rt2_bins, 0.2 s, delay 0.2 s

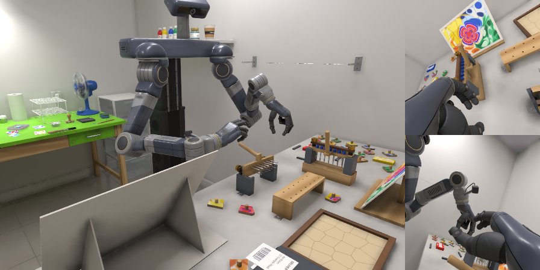R 388 -28 187, -4 85 -53, 23 52 82, 44, tips 62 54 113, 26 116 119, 7 110 128, -12 50 103, -21 39 77. L 442 193 178, 0 0 -100, -96 -29 0, 31, tips 15 -24 124, 24 -70 126, 6 -70 125, -10 -40 66, -22 -39 59. Base. Camera 1007 -827 509, -69 66 -29, 70 72 -1

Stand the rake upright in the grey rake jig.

0 128 128 128 128 128 128 176 133 125 130 128 127 129 128 128 128 129 128 128 128 123 132 128 128 128 128 128 128 174 128 128 128 128 128 128 128 128 128 128 128 128 128 128 128 128 128 128
